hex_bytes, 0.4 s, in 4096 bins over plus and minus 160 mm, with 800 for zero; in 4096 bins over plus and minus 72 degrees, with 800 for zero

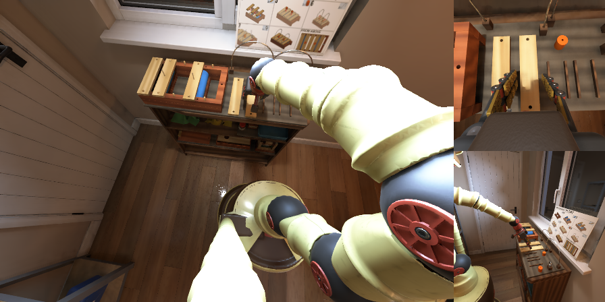R 125 558 488, 7 87 49, 99 0 -14, 60. Base. Camera 628, 0 93 36, 100 0 0

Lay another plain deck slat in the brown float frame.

7FE7FC85F8008008008B3800800800
